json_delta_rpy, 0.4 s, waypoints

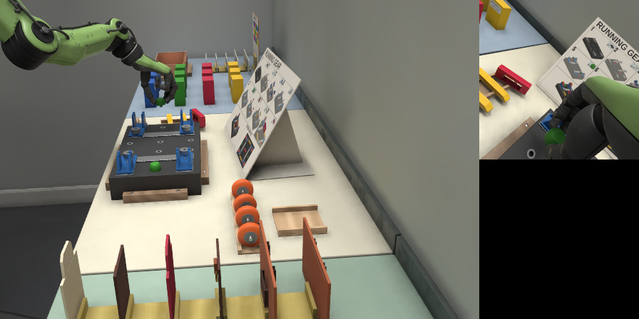R 475 -466 144, 1 -5 -100, 62 -78 4, 20, tips 15 28 124, 24 62 125, 7 64 125, -10 43 56. Base. Camera -825 -1121 566, 87 29 -39, 30 -95 -3

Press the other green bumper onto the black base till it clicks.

{"arm": {"position": {"x": 0.3, "y": -0.4, "z": -5.1}, "rotation": {"roll": -0.1, "pitch": 0.0, "yaw": 0.0}, "grip": 0.06, "thumb": {"thumb_x": -0.1, "thumb_y": 8.9, "thumb_z": -2.2}, "index": {"index_x": -0.8, "index_y": -4.5, "index_z": -1.2}, "middle": {"middle_x": -0.2, "middle_y": -4.8, "middle_z": -1.8}, "ring": {"ring_x": 0.0, "ring_y": 0.0, "ring_z": -0.1}}}
